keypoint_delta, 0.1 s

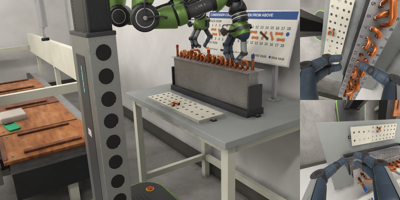R 311 237 1257, -14 95 27, -44 -31 84, 18, tips 0 -18 145, 12 17 146, -12 17 146. L 237 239 1596, -4 100 -4, 77 6 63, 34, tips 0 26 130, 12 -25 131, -12 -25 131. Base. Camera 522, -2 29 96, 100 7 0

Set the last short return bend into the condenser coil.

R500500500498499504502502496t500500500i500500499m500499500 L473526487501499494501501509t500497498i500503500m500502500 B500500500
